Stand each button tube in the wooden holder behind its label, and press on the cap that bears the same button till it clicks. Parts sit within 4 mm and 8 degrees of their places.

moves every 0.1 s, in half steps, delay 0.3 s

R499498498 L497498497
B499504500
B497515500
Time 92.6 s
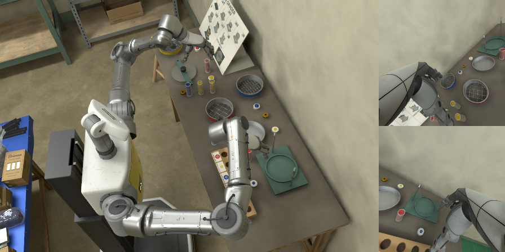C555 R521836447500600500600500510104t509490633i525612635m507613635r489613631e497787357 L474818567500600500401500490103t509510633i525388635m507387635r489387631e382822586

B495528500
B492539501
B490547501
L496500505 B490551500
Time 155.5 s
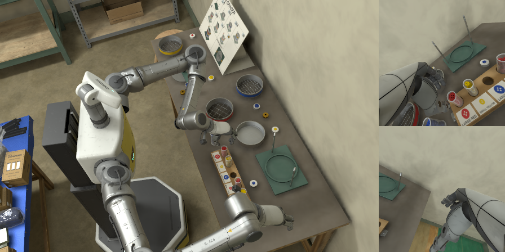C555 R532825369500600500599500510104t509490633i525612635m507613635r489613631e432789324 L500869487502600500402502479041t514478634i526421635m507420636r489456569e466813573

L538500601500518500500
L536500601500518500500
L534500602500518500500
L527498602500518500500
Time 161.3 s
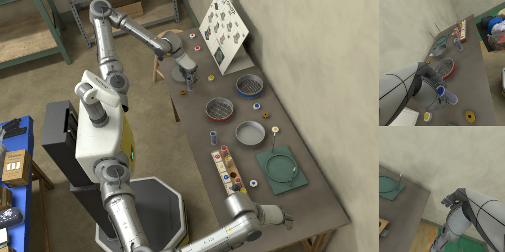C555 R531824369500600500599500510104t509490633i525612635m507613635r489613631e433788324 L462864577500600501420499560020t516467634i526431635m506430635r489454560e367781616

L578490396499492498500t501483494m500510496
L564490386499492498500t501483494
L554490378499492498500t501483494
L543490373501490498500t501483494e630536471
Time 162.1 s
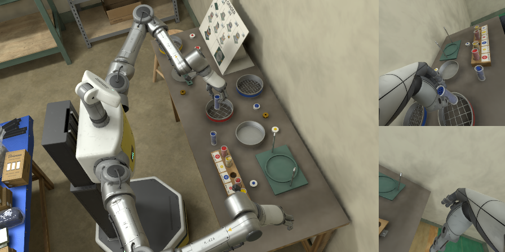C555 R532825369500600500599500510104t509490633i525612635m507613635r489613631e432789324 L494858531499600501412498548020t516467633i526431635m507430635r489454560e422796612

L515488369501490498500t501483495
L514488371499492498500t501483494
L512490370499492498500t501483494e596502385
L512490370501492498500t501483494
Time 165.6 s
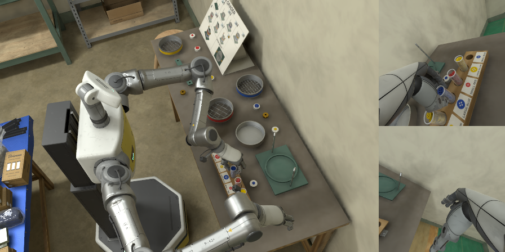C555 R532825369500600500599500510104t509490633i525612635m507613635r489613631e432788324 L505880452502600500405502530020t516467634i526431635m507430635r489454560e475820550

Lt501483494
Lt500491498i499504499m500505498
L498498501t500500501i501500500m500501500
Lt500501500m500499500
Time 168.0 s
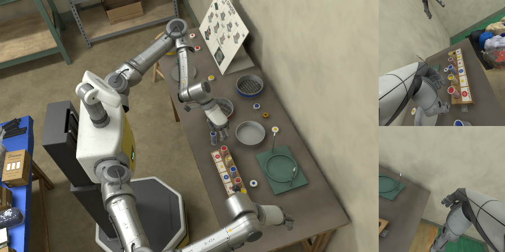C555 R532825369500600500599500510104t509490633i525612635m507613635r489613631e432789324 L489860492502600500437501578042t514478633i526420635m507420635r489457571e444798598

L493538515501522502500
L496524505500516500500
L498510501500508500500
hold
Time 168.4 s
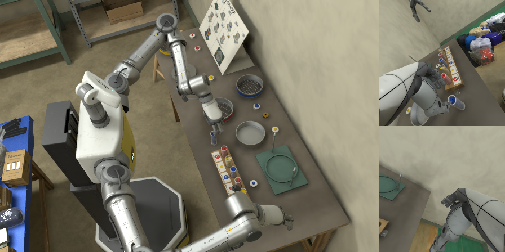C555 R532825369500600500599500510104t509490633i525612635m507613635r489613631e432789324 L486868502501600500452501588042t514478633i526420635m507420635r489457571e438799603

hold
L498498501
hold
hold
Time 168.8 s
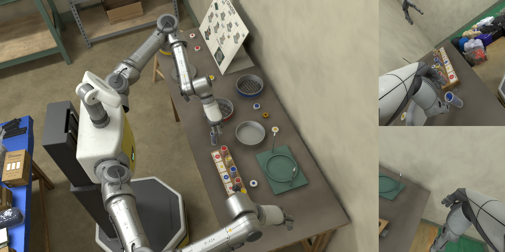C555 R532825369500600500599500510104t509490633i525612635m507613635r489613631e432789324 L486871502500600500457500590042t514478633i526420635m507420635r489457571e438800603

L496500501
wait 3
L498516501
L498534501
L498540501500500500500
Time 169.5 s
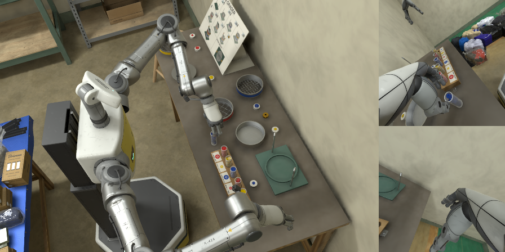C555 R532825369500600500599500510104t509490633i525612635m507613635r489613631e432789324 L485871502500600500457500590042t514478633i526420635m507420635r489457571e438800603

L498538501i500501500m500502500
L498532501500500500500t501496501i500504500m500505500
L498522501t501493501i500508500m500508500
L498510501t502490500i500510500m500510500
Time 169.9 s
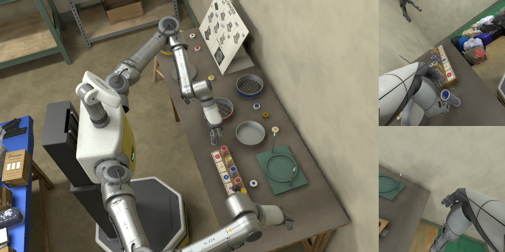C555 R532825369500600500599500510104t509490633i525612635m507613635r489613631e432789324 L485878502500600500457500590042t514478633i526420635m507420635r489457571e440806603

L498502501t500499500i499500500m500501500
Lt500493499i499503500m500504499r500500499
Lt500499500m500502500r501500500
Lt501497500i500504500m500505500r500500501
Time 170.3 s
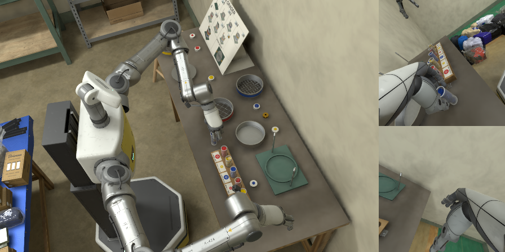C555 R532825369500600500599500510104t509490633i525612635m507613635r489613631e432789324 L485882502500600500457500590025t515471634i526429635m507429635r489457571e440809603

Lt500502500i500504500m500499500r500500501
Li500504500
Li500504500
Lt501493499i500501499m500504499r500500499
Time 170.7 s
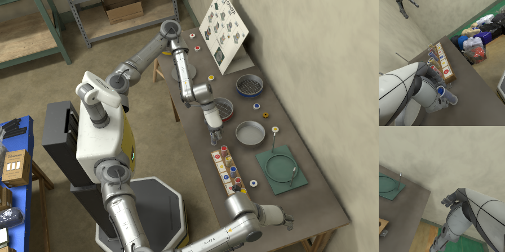C555 R532825369500600500599500510104t509490633i525612635m507613635r489613631e432789324 L485882502500600500457500590023t515470634i525430635m507430636r489457572e440809603

Lt501487498i500502499m500507499r500500497
Lt501489498m500505499
Lt501491498i499504499m500504499r500500497
Lt501490497i499506498m500506498r500500497
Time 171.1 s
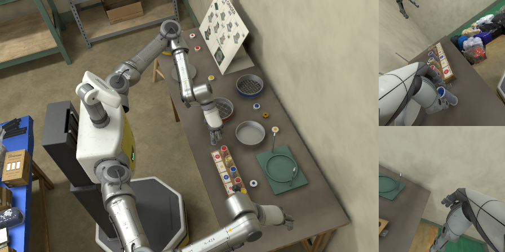C555 R532825369500600500599500510104t509490633i525612635m507613635r489613631e432789324 L485882502500600500457500590022t515470634i526432635m507430635r489457571e440809603

Lt501488496i499507498m499507497r500500497
Lt501488496r500500497
Lt501487496r500500497
L498496501t501487497m500507498r500499497
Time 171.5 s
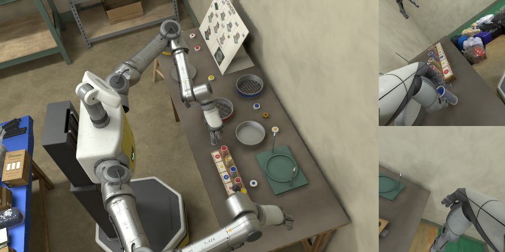C555 R532825369500600500599500510104t509490633i525612635m507613635r489613631e432789324 L485882502500600500457500590021t515468634i526432635m507431635r489457567e440809603

L498482501500498500500t501487497r500499497
L498464501500494500500t501487497r500499497
L498444501500488500500t501487497r500499498e496460499
L498426499500484500500t501487496
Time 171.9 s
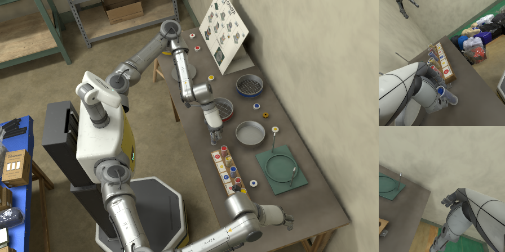C555 R532825369500600500599500510104t509490633i525612635m507613635r489613631e432789324 L485882502500600500457500590020t515468634i526432635m506431635r489456563e440808603

L503410489500482500500t501486496i499507498m500507497r500498499
L508406475500482500500t501484496i499508498m500508497
L518420449500480500500t501482495i498509497m500509496
L526442422502478501500t501481494m500510496
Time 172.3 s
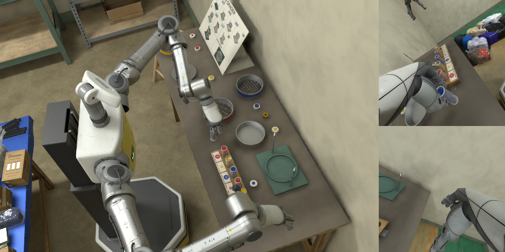C555 R532825369500600500599500510104t509490633i525612635m507613635r489613631e432788324 L485868502500600500448500586020t515468634i526432635m507431635r489455561e438798603

L532468407500478500500t501481494i498509497
L534486402501478498500t501481494e584504409
L535496400501478498500t501481494e581508399
L535498398499478498500t501481494e573512397
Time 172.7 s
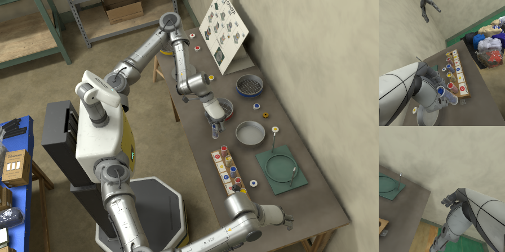C555 R532825369500600500599500510104t509490633i525612635m507613635r489613631e432788324 L490853488499600500435499576020t515468634i525432635m507432635r489453560e451793591

L533500399499478498500t501481494e564512392
L533500399499476498500t501481494e556508385
L535500400499476498500t501481494
L537500400499476498500t501481494
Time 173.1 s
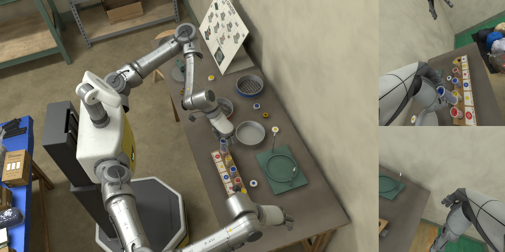C555 R532825369500600500599500510104t509490633i525612635m507613635r489613631e432788324 L499852466499600500423499564020t515468634i525432635m507432635r489453560e467794568

L535500400499478498500t501481494
L535500400501478498500t501481494e521504381
L535502400501478498500t501481494m499510496e512502376
L534508402499478498500t501481494e505508374
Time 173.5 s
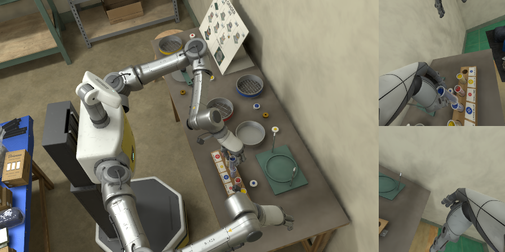C555 R532825369500600500599500510104t509490633i525612635m507613635r489613631e432789324 L507852443499600500413499549020t515468634i525432635m507432635r489453560e476795542

L532526409499478496500t501481494
L528546423499478496500t501481494
L518558449499480496500t501481494
L510560474499482498500t501481494
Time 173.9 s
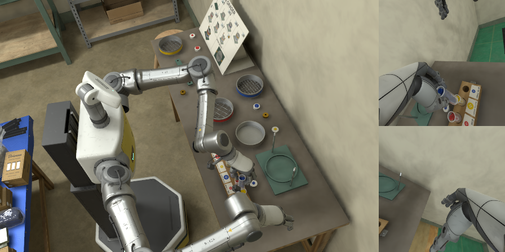C555 R532825369500600500599500510104t509490633i525612635m507613635r489613631e432788324 L515854421498600501406498534020t515468634i525432635m507432635r489453560e477796516

L505552491499482498500t501481494
L500538500499484498500t501481494
L498518501499490498500t500484495i499507498m500508496
Lt500487496i499506498m500507497
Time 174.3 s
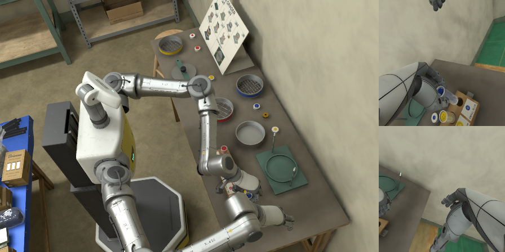C555 R532825369500600500599500510104t509490633i525612635m507613635r489613631e432788324 L519866411499600501402498519020t515468634i525432635m507432635r489453560e476805503

Lt500487496
Lt500487497i499506499
L497500503t500487497
L497506503501500498500t500487497
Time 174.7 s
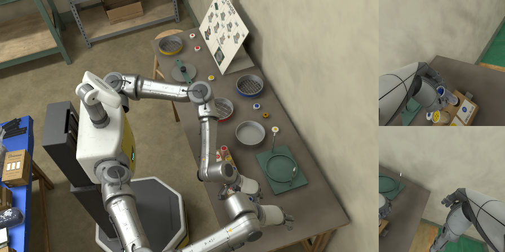C555 R532825369500600500599500510104t509490633i525612635m507613635r489613631e432788324 L519870411500600500401500513020t515469634i525432635m507432635r489453560e476807502

L495514503t500486496
L496520501t500486496e500512494
L498524501t500486496e500512492
L497528503t500487496
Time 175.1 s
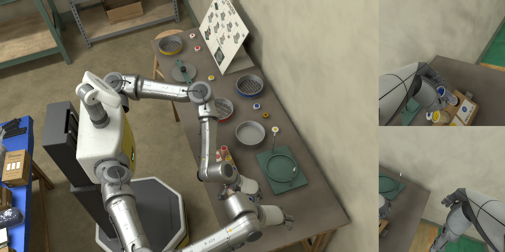C555 R532825369500600500599500510104t509490633i525612635m507613635r489613631e432788324 L519871411500600501401500513020t515469634i525432635m507432635r489453560e476808502

L497530503t500487496
L498524501t500487496
L498518501t500487497
L497510503t500487497
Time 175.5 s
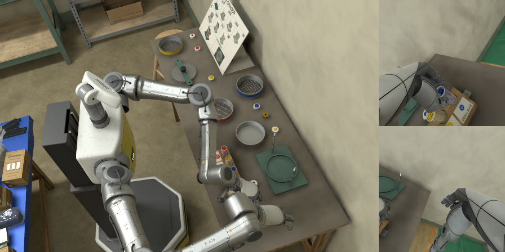C555 R532825369500600500599500510104t509490633i525612635m507613635r489613631e432788324 L519877411500600501401500513020t515469634i525432636m507432635r489453560e476812502

Lt500487497
L498500501t500485496
Lt500483495i499507497m499508497
Lt500487496i499506498m499507497
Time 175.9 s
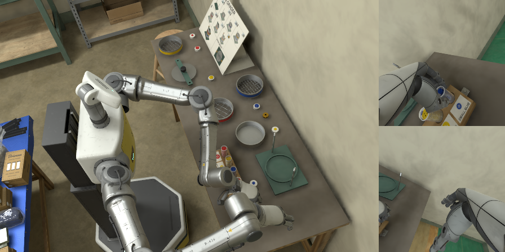C555 R532825369500600500599500510104t509490633i525612635m507613635r489613631e432788324 L519881411501600501401501513020t515469634i525432635m507432635r489453560e476813502

Lt500496499i500502499m500502499
Lt500501500i500500501m501500500
Li500499500m501499500
Lt500501500i500499500m500499500
Li500499500m500499500
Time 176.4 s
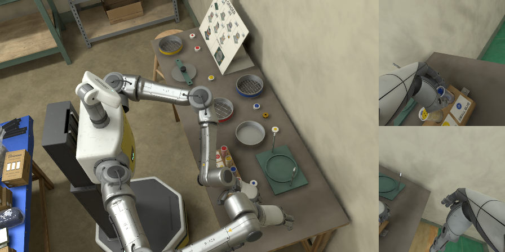C555 R532825369500600500599500510104t509490633i525612635m507613635r489613631e432788324 L519881411501600501401501513021t515469634i525432635m507432635r489453560e475814501

Lt500502500i500497500m500498500
Li500498500m500498500
L497494503
L499484504t499504500i500495500m500495500r500502504
L498468506t499507500i500491500m500492500r500503507
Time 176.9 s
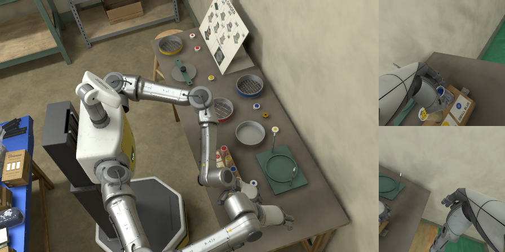C555 R532825369500600500599500510104t509490633i525612635m507613635r489613631e432788324 L519881411501600501401500513027t515472634i526429635m507429635r489453560e475814501

L497452518t499509500i500489500m500490500r500503507
L497442537500502500500t499506500i500493500r500501506e508462536
L496452568500506500500r500500504e512462571
L496470597500510500500r500500503e512472598
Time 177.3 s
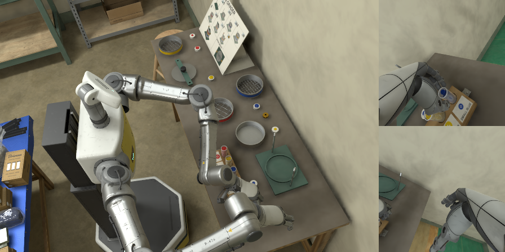C555 R532825369500600500599500510104t509490633i525612635m507613635r489613631e432788324 L519875412501600500401501513041t514478634i526421635m507421635r489456566e476810504

L496490616500512500500
L496506624501512502500r500500501
L495514626501514502500
L496514624501514502500e483502626
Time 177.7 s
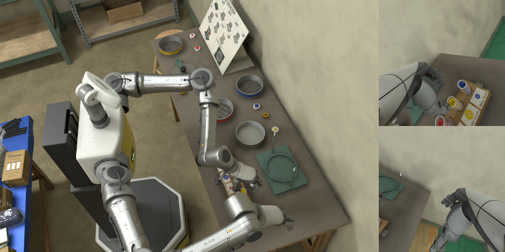C555 R532825369500600500599500510104t509490633i525612635m507613635r489613631e432789324 L518868431502600500402502519047t513481634i526418635m507417635r489457571e478804525

L495514626501516502500e472500625
L497514627499516502500e463502622
L501516626499514502500e456500612
L508514624501516502500
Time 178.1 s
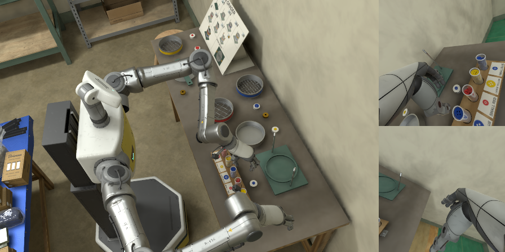C555 R532824369500600500599500510104t509490633i525612635m507613635r489613631e432788324 L517871458501600500405501530047t513481634i526418635m507417635r489456571e474805553

L520514621501516502500
L531512618500516500500
L545514612500516500500e457488560
L565514601499514502500e473480534
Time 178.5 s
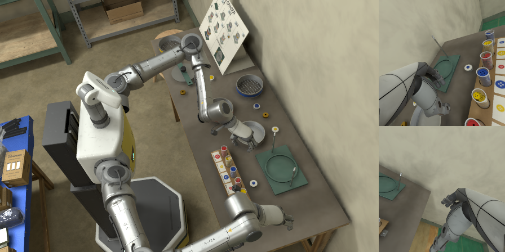C555 R532825369500600500599500510104t509490633i525612635m507613635r489613631e432789324 L520874485501600500409500542047t513481634i526418635m507417635r489456571e463805577

L587512579499514502500e498482501
L602508558500514500500e521488471
L607510541501512498500e536496450
L601514531501512498500
